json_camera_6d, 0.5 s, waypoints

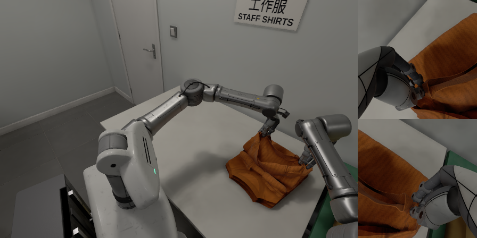R 526 186 744, -31 85 43, 80 -2 61, 0, tips 19 50 131, 27 63 136, 7 60 136, -11 53 132. L 430 81 879, -31 85 43, -80 2 -60, 0, tips 19 -51 131, 26 -63 137, 5 -59 135, -11 -53 131. Base. Camera 792, -2 -78 -63
{"right": {"position": [0.526, 0.186, 0.744], "rotation": [-0.520, -0.533, 0.667, 0.795, -0.018, 0.606], "gripper": 0.000, "thumb": [0.019, 0.050, 0.131], "index": [0.027, 0.063, 0.136], "middle": [0.007, 0.060, 0.136], "ring": [-0.011, 0.053, 0.132]}, "left": {"position": [0.430, 0.081, 0.879], "rotation": [0.521, 0.531, -0.669, -0.797, 0.021, -0.604], "gripper": 0.000, "thumb": [0.019, -0.051, 0.131], "index": [0.026, -0.063, 0.137], "middle": [0.005, -0.059, 0.135], "ring": [-0.011, -0.053, 0.131]}, "base": [0.000, 0.000, 0.000]}

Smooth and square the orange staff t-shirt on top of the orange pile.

{"right": {"position": [0.536, 0.187, 0.752], "rotation": [-0.520, -0.531, 0.669, 0.767, 0.054, 0.639], "gripper": 0.000, "thumb": [0.022, 0.080, 0.114], "index": [0.021, 0.038, 0.125], "middle": [0.006, 0.046, 0.129], "ring": [-0.011, 0.053, 0.132]}, "left": {"position": [0.440, 0.081, 0.887], "rotation": [0.520, 0.534, -0.667, -0.767, -0.051, -0.639], "gripper": 0.000, "thumb": [0.022, -0.079, 0.115], "index": [0.021, -0.037, 0.125], "middle": [0.006, -0.048, 0.129], "ring": [-0.011, -0.053, 0.131]}, "base": [0.000, 0.000, 0.000]}
